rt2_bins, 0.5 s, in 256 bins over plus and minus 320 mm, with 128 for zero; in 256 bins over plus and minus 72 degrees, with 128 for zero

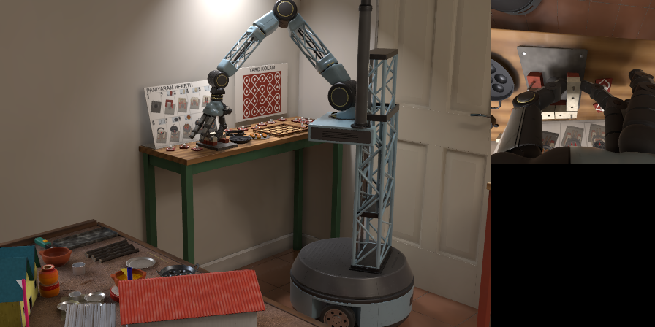R 654 218 61, 7 5 -100, 40 91 7, 20, tips 0 -22 176, 30 105 171, 0 22 178, -30 114 166. Base. Camera -699 3164 770, 36 -90 -25, -93 -37 0

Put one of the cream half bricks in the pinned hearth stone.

0 128 128 128 128 128 128 200 128 125 128 128 130 127 128 132 129 128 129 128 128 128 128
